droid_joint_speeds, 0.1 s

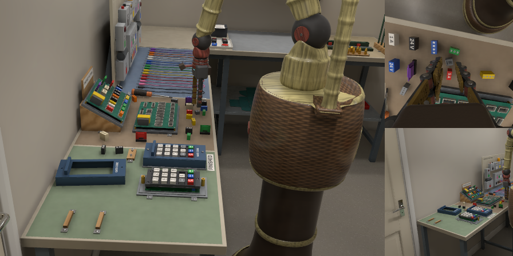R joints 37 27 40 95 -1 17 124, 423 -299 62, 0 -1 -100, -33 94 -1, 27. Torso joints 383. Base. Camera 284 1449 797, 8 -89 -44, -99 -11 5

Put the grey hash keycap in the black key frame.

[-0.01, 0.06, 0.01, -0.04, 0.00, -0.03, -0.04, 0.79, 0.000, 0.000, 0.000, 0.00]
